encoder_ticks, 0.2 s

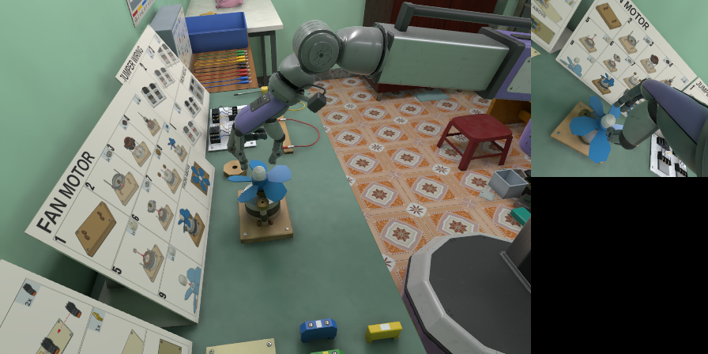R joints -1 101 183 0 -64 0, 813 30 157, 0 0 -100, 100 1 0, 40, tips 15 20 122, 24 75 123, 7 75 123, -9 31 78, -18 32 70. Torso joints 532. Base. Camera 816 528 538, -2 -76 -65, -99 9 -7
2036,3197,183,2047,1319,2052,40,15,20,122,24,75,123,7,75,123,-9,31,78,-18,32,70,532,0,0,2048

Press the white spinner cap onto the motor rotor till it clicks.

2035,3231,173,2047,1285,2052,40,15,20,122,24,75,123,7,75,123,-9,31,77,-18,32,71,532,0,0,2048
